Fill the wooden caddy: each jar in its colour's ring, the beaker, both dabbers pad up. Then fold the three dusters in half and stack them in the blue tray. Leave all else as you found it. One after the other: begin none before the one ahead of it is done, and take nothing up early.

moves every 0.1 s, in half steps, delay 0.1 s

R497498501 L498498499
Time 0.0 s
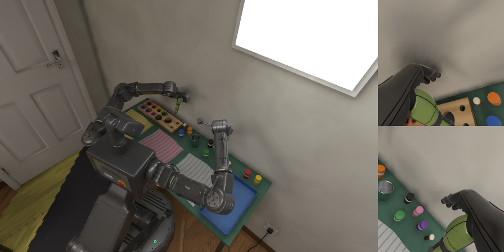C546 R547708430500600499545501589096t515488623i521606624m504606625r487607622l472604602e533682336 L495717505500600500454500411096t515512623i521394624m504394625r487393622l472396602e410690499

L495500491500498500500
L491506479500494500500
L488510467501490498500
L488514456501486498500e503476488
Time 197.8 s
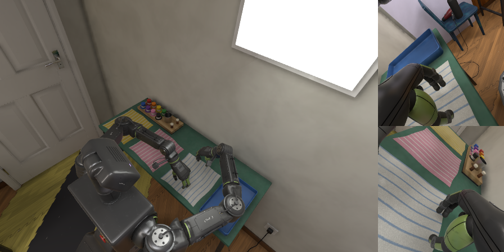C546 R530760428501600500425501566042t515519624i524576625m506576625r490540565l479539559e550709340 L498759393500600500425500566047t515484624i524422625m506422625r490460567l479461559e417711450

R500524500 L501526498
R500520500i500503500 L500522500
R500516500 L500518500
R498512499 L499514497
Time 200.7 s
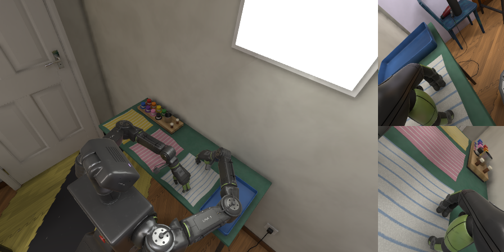C546 R530768429501600500425501566047t515516625i524578625m507577625r490540566l478539560e549713341 L498768393500600500425500566047t515485624i524423625m506422625r490460567l479461559e417716449

Rm500502500 Lt500499500
R499506497498500499500 Li500499501
R499506497496500498500m500503500 L498504499
Rt500500499i500499500 Lt500499501
Rt500506499i500498500m500499500l501500499 L498506499t500494500i500502500m500503500r500500499
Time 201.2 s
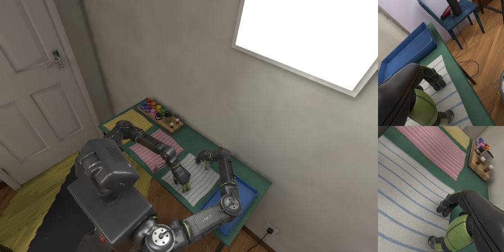C546 R530768429501600499425502566047t515516625i524578625m506577625r490540566l478539560e548712341 L498768393501600500425501566046t515484624i524423626m506422625r490460567l479461559e417716449

Rt501514497i500494499m500494499r500500498l501500498 Lt501484498i499508499m500507499r500500497l500500498
Rt501521496i499490499m500491498r500500497l501500497 Lt502475494i499512497m499512497
Rt501519496i499489499m500490498r500500497 L498504499t501481496i499511498m500508498r500500497l501500497
Rt499491502i500498500m500502501r500500501l500500501 Lt500493498i499510498m500505499r500500497
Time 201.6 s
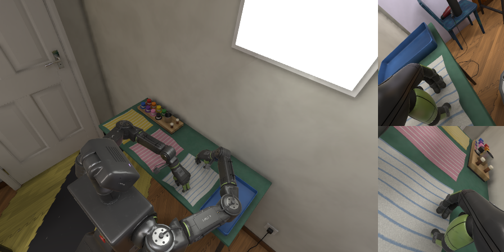C546 R530768429501600499425501566022t516535621i523574625m506569623r490540564l479539557e548712341 L498768393500600500425501566017t516464621i523431624m506433623r490460564l479461557e417716449

R499498497500500500500m500505502 L499498497500500500500t499503502i500504500m500501501r500500497l501499498
Ri501500501 Lt500503502i500504501m500501501r500500497l501499498
Rl500500501 Lt500501501m500502501r500500497l500500498
Lt500497500i500504500m500503500l500500498
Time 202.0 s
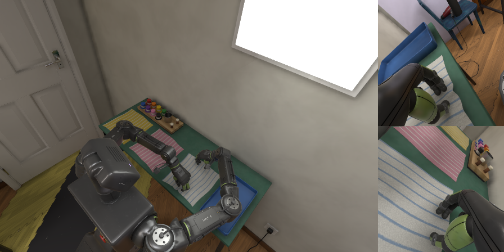C546 R530768429500600499425501566038t515521624i524574626m506573625r490540566l479539559e548712341 L499768393500600499425501566016t516466622i523435625m506434624r490460560l479460554e417716449

Rt500498500 L498500499t500496499i500504499m500504499r500499497l500500498
Rt500501500i500499499m500499500 Lt500496499i500505499r500500498
Lt500499500i500503500m500502500r500500499
R498502499i500498499 L498502499t500504501i500500501m500499501r500500503l500500502
R498504499i500499500 L498504499t499509503i500497501m500496502r500500504l500501505
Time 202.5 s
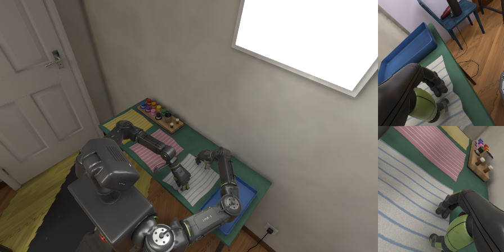C546 R530768429501600499425501566038t515520624i524573625m506573625r490540566l479539559e548712341 L499768393501600499425501566010t516463622i523438625m506438624r490460558l479460553e417716449

Rt501505499i500499500m500498500 L498506499i501497501m500497502r500500507
R501506498t502516497i499494499m500493498r500501498l500500498
Rt503528492i499488497m499488496r500500497l501500497 Li501496501l500500502
R501506498t503531489i498485496m499484495 Lt499504501r500500502l500500502
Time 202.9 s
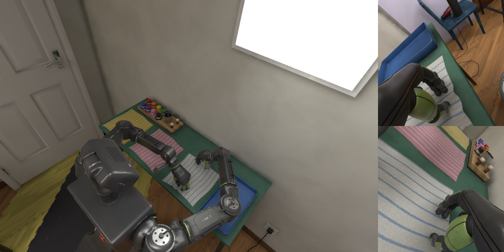C546 R530768429501600499425501566027t516529623i524571625m506570624r490540565l478539558e548713342 L499768393501600499425501566015t515468624i523438625m506436625r491460565l479461557e417717449

Rt501517494i499487497m500490497r500500497l501501497 Lt499505501i501495501
Rt498478507i501508503m501509504r500500502l500500502 Lt499506501
R501498498500500500500i502513504r500501503 L501498498500500500500t499507501i501494501
Ri502514504l500500503
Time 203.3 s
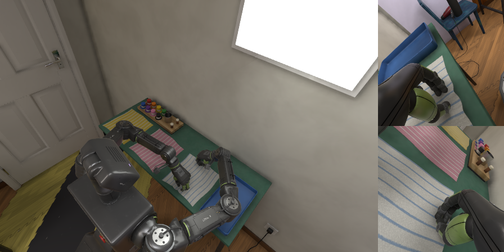C546 R530768429500600499425501566018t516533623i523564624m506566624r490540564l479539558e548713341 L499768392501600499425501566019t515470624i524436625m506436625r491460566l478461559e417716449

Rt499489502i501513503m500506502r500500502l500500502 Lt499505501m500499500
Rt499492501i501511502m500504501l500500501 L498500499t500502501
R496504500t499493500i501511501
Rt499497500i501508501m500500501 Lt500501500
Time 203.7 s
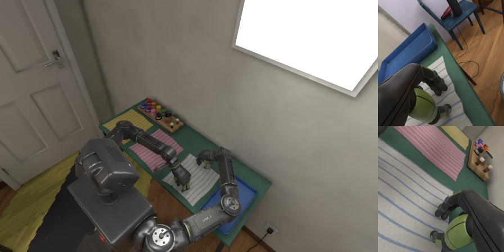C546 R530768429500600499425501566031t515524624i523569626m506571625r490540566l479539560e548713341 L499768392501600499425501566024t515473625i524433626m506435625r491460566l478461559e417716449

R494500500i501506500m500500501 L497496503
R494492500t500507499i500499500m500498500r500500499 L494490504502500501500t500503500i500498501m500498500
R496490498t501504500i500499500m500502500 L494488504t500515500i500487500m500486500
R498492499501500498500t500491501i500508500m500512500 L497492501t500524499i499477499m500476500
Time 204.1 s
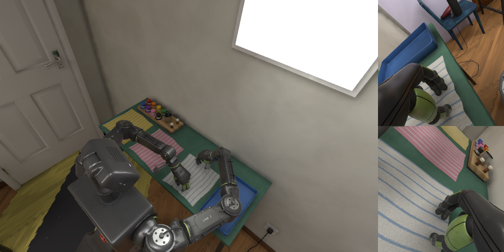C546 R530767429500600499425501566030t515526624i524571626m506570625r490540566l479539560e548712341 L498767393500600500425500566032t515477625i524428626m506431625r491460566l478461559e417716449

Rt500478501i500519500m500520500r500500501 Lm500477500
Rt500478500i500519500m500519500 Lt501514499
Lt501510500
Ri500504499
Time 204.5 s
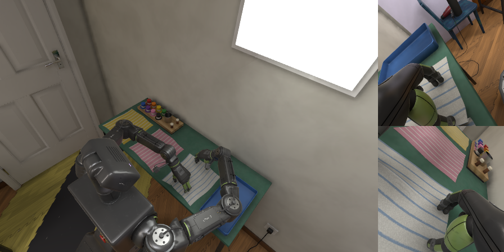C546 R530767429501600499425501566070t515505625i524589626m506590626r490540566l479539560e548712341 L498766393500600500425500566073t515497624i523409625m506409625r491460566l478461559e417715449

Lt500501500
Lt500498500
Lt500497500
R499498497
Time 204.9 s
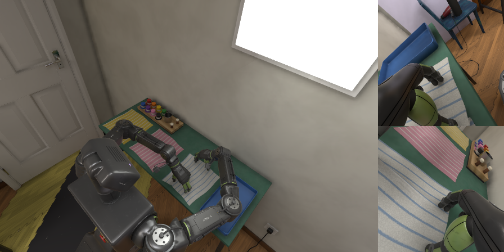C546 R530767429501600499425501566075t515502624i524591625m506592626r490540566l479539560e548712341 L498766393500600500425500566075t515499624i523409625m506408625r491460566l478461559e417715449

hold
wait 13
R498502499 L499502497
R498506499 L499506497
R499506497 L498508499
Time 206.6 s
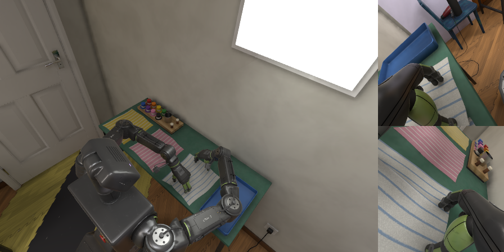C546 R530768429501600499425501566075t515502624i524591625m506592626r490540566l479539560e548712341 L498767393500600500425500566075t515499624i523409625m506408625r491460566l478461559e417716449

R499506497 L498508499
R499508497 L498508499
L498508499
R501508498
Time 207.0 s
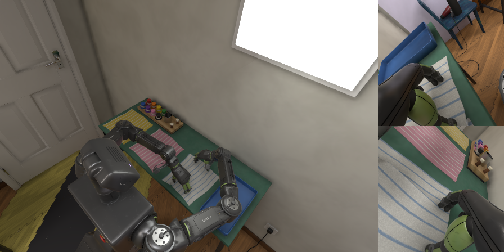C546 R530768429501600500425500566075t515502624i524591625m506592625r490540566l479539560e548713341 L498768393501600500425500566076t515499624i523409625m506408625r491460566l478461559e417716449

L498508499
R500510496 Lt500498500
hold
hold
Lt501497501
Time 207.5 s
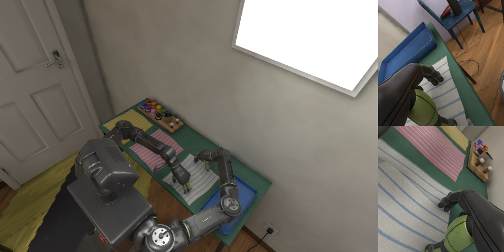C546 R530768429501600501425500566075t515502624i524591625m506592625r490540566l479539560e548713341 L498768393501600501425500566075t515499624i523409625m506408625r491460566l478461559e417716449

Rt500501500
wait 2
R501502498 L498500499
R501492498 L498492499t501496500
R499484497 L498484499
R499478497 L499478497t500499500
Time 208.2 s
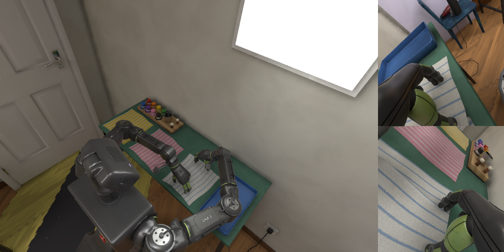C546 R530767429501600499425501566075t515502624i524591625m506592626r490540566l479539560e548712341 L498767393500600500425500566072t516496625i523409625m506408625r491460566l478461559e417716449

R497482497 L499484497t500502500
hold
L498498499
hold
Lt500501500
hold
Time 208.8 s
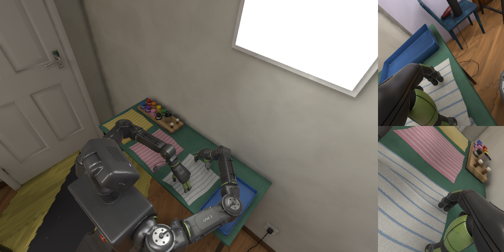C546 R530765429501600499425501566075t515502624i524591625m506592626r490540566l479539560e549711341 L498765393500600500425500566074t515498625i523409625m506408625r491460566l478461559e417715450

R499498497t500505500i500494500m500495500 L498498499t500496500i500506500m500505500
R502498496 L495496502
Rt500505500i500494500m500495500 L491496505i500506500m500505500
R502500496t500501500i500499500m500499500 L491496507t500496500m500504500
Rt500510500i499494500m500495499r500500498l500500499 L491498505t500496500i500503501
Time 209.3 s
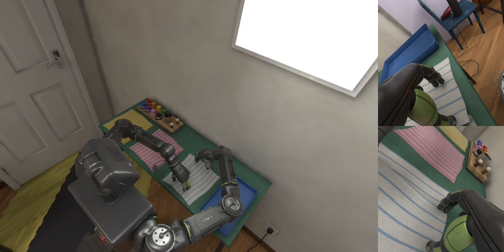C546 R530765429501600499425501566064t515507624i524585625m506587626r490540566l479539560e549712340 L497764395500600500425500566064t516493625i523415625m506414625r491460566l478461559e415714450

R499502497t500502500i500499500m500497500r499500500l501500500 L491498505t500484499i500509500m500508499r500500498l501500499
R499502497t500510499i500495500m500494499r500500499l500500499 L493500506499500502500t500496500i500502500m500503500r499500500l501500500
R498502499t500497500i500502500m500501500r500500501l500500501 L494504504t499503500i500497500m500499500l500500501
R500502500m500501500 L497506501
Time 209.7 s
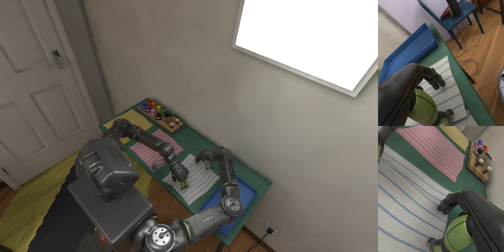C546 R530766428501600499425501566053t515514624i524581625m506582625r490540566l479539559e549712340 L495765396500600500425500566053t515486625i523419625m506418625r490460566l479461559e413715450

Ri500503500 L498506499
R499500497 L499506497
hold
hold
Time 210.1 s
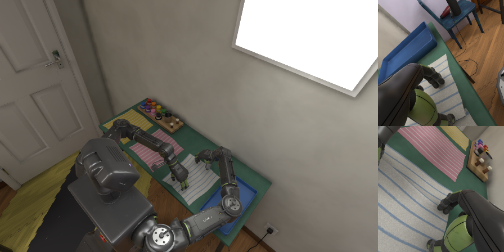C546 R530767428501600499425501566060t515509625i524584625m506584625r490540566l478539560e549712340 L495766396500600500425500566060t515491625i523416626m506416625r490460566l478461560e413715450

hold
R498498499 L498500499
R498502499 L498504499
R498506499 L498506499
R499508497 L499506497
R499506497 L499506497
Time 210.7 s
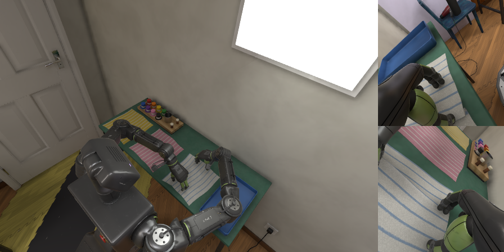C546 R530768429501600499425501566060t515509625i524584625m506584625r490540566l478539560e549713340 L495767396500600500425500566060t515491625i523416626m506416625r490460566l478461560e413716450

R499506497 L499508497
R501508498 L498510499t501499500
R501508498m500501501 L498508499
Li501499500
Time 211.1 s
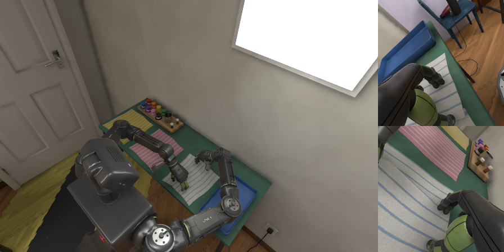C546 R530768429501600500425501566060t515509624i524584625m506584625r490540566l478539560e548713341 L495768396500600500425500566061t514492624i523416626m506416625r490460566l478461560e413716450

R501510498
Rm500502501 Lt501498500m500499500
hold
Lt501498500
Rm500503501
hold
Rt500505500i500495500m500496501 L498506499t500494500i500504500m500505500
Li500505500
R500508496i500495500m500495500 Lm500505500
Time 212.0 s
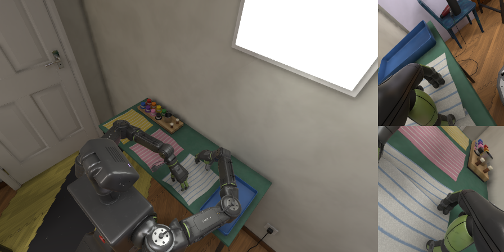C546 R530768429501600500425500566059t515509624i524582625m507583625r490540566l478539560e548713341 L495768396500600500425500566059t515492624i524416625m506417625r490460566l478461560e413716450

Rt500505500i500495500m499495500 Lm500505500
Rt500505500i500495500 Lt500499500i500505500m500505500
Ri500495500m499500500 Lm500505500
Ri500495500 L498508499i499500500m500505500
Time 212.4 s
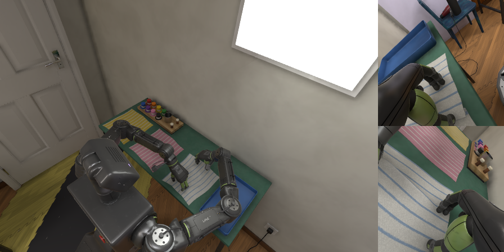C546 R530768429501600500425500566054t515510624i524576625m506582625r490540566l478539560e548713341 L496768396500600500425500566057t515492624i524418626m506422625r490460566l478461560e413716450

R502510494t500505500i500495500 L496508498502500501500m500505500
Rt500505500 Li500499500m500505500
Rt500501500i500499500 Li500501500m500501500
Rt501516498i499492498m500493499r500500498l501500498 Lt501482499i500508499m500508498r500499498l501500499
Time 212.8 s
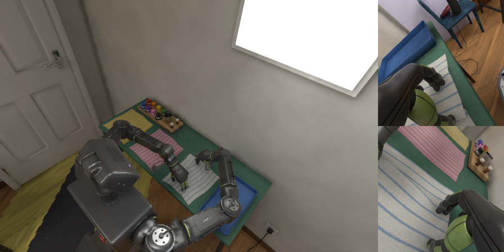C546 R530768429501600500425500566054t515510625i524575626m506582625r490540566l478539560e548713341 L496768396500600500425500566057t515493624i524418626m506423626r490460566l478461560e413716450

Rt502531494i499485496m500486497r500500497l501500497 Lt502467495i499515498m500515495r501500497l501500497
R502508496t504542488i498479494m499480495 L497506501t504457489i498521496m499520493
R498508499t504540488i499483496m499483496r500500497l501500497 Lt504460488i498520496m499516495r500500497l501500497
Rt503523491i499486497m500486497r500500497 Lt503476491i499518496m500513497r500500497l501500498
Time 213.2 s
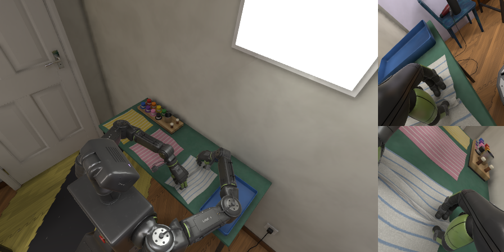C546 R530769429501600499425501566003t517544617i522559621m505563621r490540563l479539557e548714341 L496768396500600500425500566001t517455616i522436622m505442619r490460563l479461557e413716450

Rt501515494i499486497m500490498r500500497l500500498 L496504498i499513497m500511498r500500497l501500498
R500506496t501517493i498484496m500491498r500500497l500500498 L496506498t501490497i499513497m500511498r500500497l500500498
R502508496t501519491i497483495m500490497l500500498 Lt501489496i499513497m499512497r500500497l500500498
Rt501521490i497482494m500490496r500501497l500501498 Lt502487494i499513497m499512496l500500498
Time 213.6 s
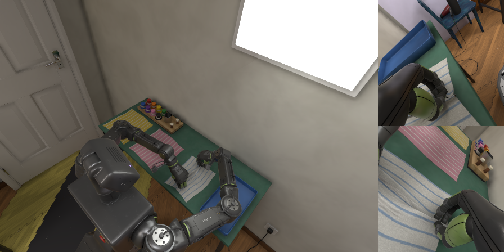C546 R530768429500600500425500566000t518543620i523557624m506558622r490540559l479539554e548714341 L496768395500600500425500566000t516451618i522445622m505448621r491460559l479461554e414717450

Rt502522489i497481493m499488495l500501498 L495508502t502484492i499513496m499514495r500499498l500499498
Rt502523488i496480492m499488495 Lt503482491i498513495m500514494
Rt501524488i494479492m499488495r499501499l500501499 Li497513495m500510496l500499499
Rm499488495r499501499l500501499 Lt503483491i496515494m499509496r499499499l500499499
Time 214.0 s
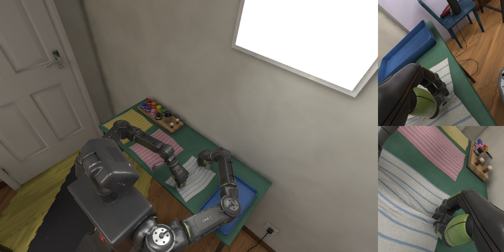C546 R530768429500600500425500566000t518543620i525556625m506556622r490541557l479540552e548714341 L496768396500600500425500566000t517449617i523446623m505457619r491459558l479460552e413717450

R500510494t501526487m499488494
Rt502527486i493479491m499487494r500501499l500501499 L497510501t503482490i498516493r499499499l500499499
Rt502527486i493478491 Lt503481490i499517493r500499499
Rm500487493r500502499
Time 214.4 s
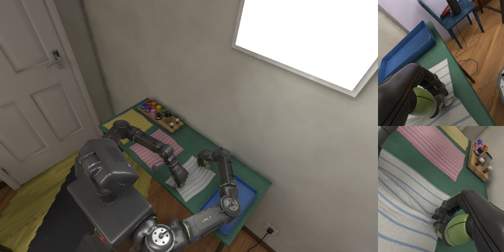C546 R530768429500600500425500566000t517542621i525555626m504554623r490542556l478542551e548713341 L496768396500600500425500566000t517447618i526448623m505460618r490458556l478458551e413717450

Rt502528485i493478490m501487493 Lt503481489i495516493m499506497r500498499
R504512495t503529485i494476489m500487493 Li493512495m499507497
R504512495498500499500 Li495512495
Lt505483489i498513494
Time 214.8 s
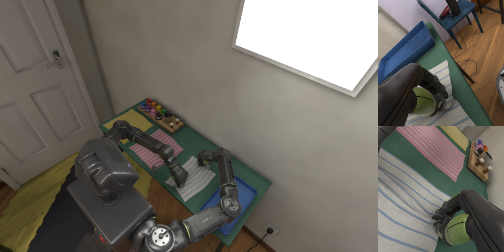C546 R530768429500600500425500566000t517543621i525556627m501553623r490543556l478542551e548714341 L495768395500600500425500566000t514446618i522451623m505463618r490457556l478458551e413717450

Lt506482489
Lt504482489m499506497
Lt503483490i494509496
Lm499507496
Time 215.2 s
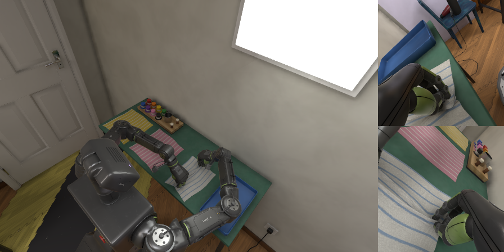C546 R530768429500600500425500566000t517543621i525556627m501553623r490543556l478542551e548714341 L496769395500600500425500566000t516444617i524453622m505462619r490457556l478458551e414717450

R502510494 L497504503i495511495
R502504494 L500500506i498513494
L500500504
R502502496 Lt503483490m499507496
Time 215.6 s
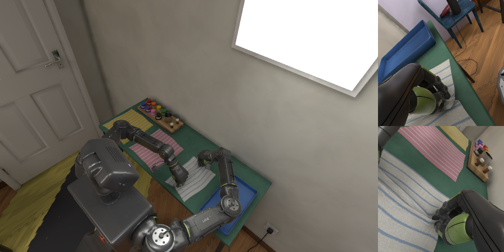C546 R530768429500600500425500566000t516544621i525556627m501552622r490543556l478542551e548713341 L496768396500600500425500566000t517443617i525454623m505463619r490457556l478458551e413716450

hold
R499498497500500500500i493475489 L499498497
Lt503483489i494511495
Rt503528485 Lm499507495
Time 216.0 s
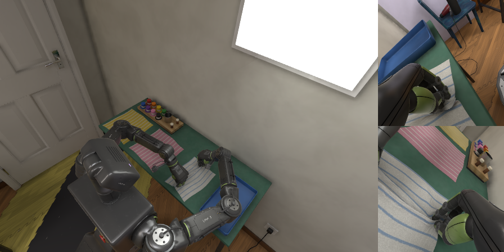C546 R530767429500600500425500566000t517544621i525555627m501552622r490543556l478542551e548713341 L496768396499600500425499566000t517443617i525454623m505463620r490457556l478458551e414716450

Rm504489494
hold
Rt503528484m501487493
Rt501529483i491474488m496486492
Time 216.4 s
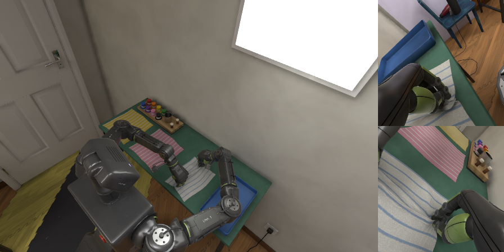C546 R530767429500600500425500566000t520545621i527556627m509553623r490543556l478542551e548713341 L496768396500600500425499566000t517443617i525454623m505463619r490457556l478458551e414716450

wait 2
R498496499 L498496499
R498490499 L498490499
R500484500 L498484499
R501480498 L499480497
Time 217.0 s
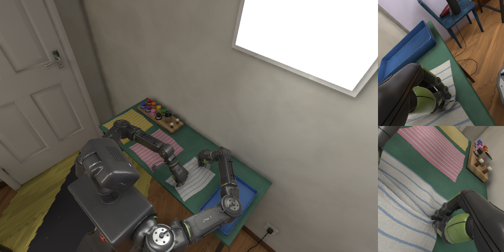C546 R530766429500600499425500566000t520545622i527556627m508553623r490543556l478542551e549713341 L495767396500600500425499566000t517443617i525454623m505463619r490457556l478458551e414716450

R499478497 L499480497
R496478498 L501480498
R496480498 L500480500
R498480499 L498480499
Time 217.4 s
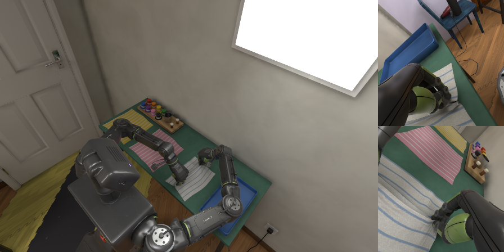C546 R530761429500600499425500566000t520545622i527556627m508553623r490543556l478542551e549711340 L496762396500600500425499566000t517443617i525454623m505463619r490457556l478458551e414714451

R501484498 L499484497m500503496
Lt501490495i495507496m499499498r500499498l500499499
Lt500498499i497504497m500495500l500499498
R498498499 Lt499506504i498500499m500492503r500499498
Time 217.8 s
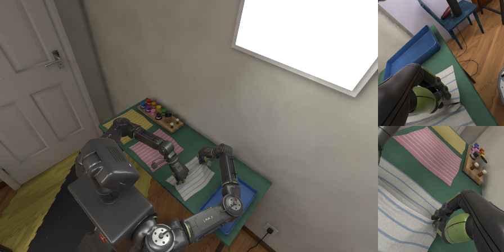C546 R530760429500600499425500566000t520545622i527556627m508553623r490543556l478542551e549710340 L496761396500600500425499566000t517442617i525452623m505461618r490456554l478457549e414713451

Lt498514507i499498500m500489505r499499498l500499498
Lt499516507i500497501m499489505r500500501l500501501
R498500499 Lr500501503l501502503
R498506499 Lt499515505i501499501r500502505l501502505
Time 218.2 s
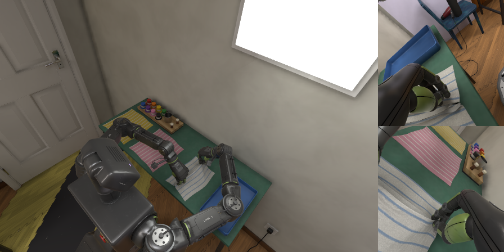C546 R530760429500600499425500566000t520545622i527556627m508553623r490543556l478542551e549710341 L496761396500600500425499566000t516444619i525450624m505456620r490457556l478459551e414713451

R499512497 Lr500502504l501501504
R499516497 Li501499501r500501503
R499514497t500528484i491475489 Lt498514504l501501502
R498506499t498518491i494483493m497493496r500499502l500499501 Li501498501r500500501
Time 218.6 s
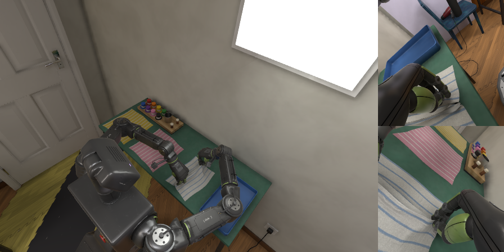C546 R530764429500600499425500566000t520545622i527556627m508552623r490543556l478542551e549712340 L496761396500600500425499566000t516445619i526451624m505456619r490458560l479459554e414713451

Rt496498500i497498497m498504500r500498506l501498505 L498498499i501498501m499493504
Rt495486503i498509500m499512502r500499506l501499506
Rt496483503i499510498m500513502r500499504l500499504 Li502498501
Rt497485503i498510499m500510502r500500502 Lt497513504
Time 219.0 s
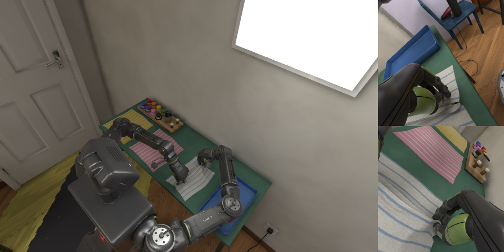C546 R530764429500600499425500566014t516534624i525562626m506562625r490542562l478540556e549712341 L496761396500600500425499566000t516446619i526451625m504456619r490458560l479460555e414713451

Rt499494501i499503499m500503501r500500502l500500502 Lt497513504
Rt500499500i499500500r500500502
Rm500499500r500500502 Li501497502
Lt496512504
Rr500499501l500499501
Rr500499501
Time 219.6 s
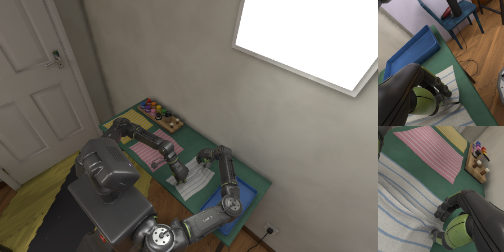C546 R530764429500600499425500566022t515528624i524565625m506565626r490541565l478539559e549712341 L496761396500600500425499566000t516449619i527449626m504456620r490458560l479460555e414713451

Rl501499501 Li501499500
R499494497r500500501 L499496502t496511503
R499480497r500500501 L496492509t496515503i502496501m499490504r500500502l500500501
R500466494 L494486519t496519503i501490502m499484503r500500503l500500502
R506466481 L494482526t496520503i501486501m499481502r500499503
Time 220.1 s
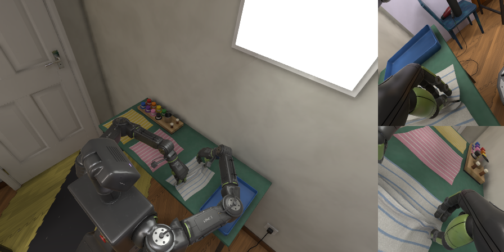C546 R530760429500600500425500566022t515528624i524565625m506565626r490540566l479539560e550710340 L495759398500600500425499566001t513462622i529444627m503446623r490459562l479460556e412712451

R509472469 L494482526t499512501i500488500m500487501r500500502l500500502
R514478462e519488465 L492484525498500499500t501505501i499494500m501494501r500500502l500500502
R515482459e519488465 L492484525i498499499
R513486458e517494459 L494482526i497501499m502500501r500501501l500500501
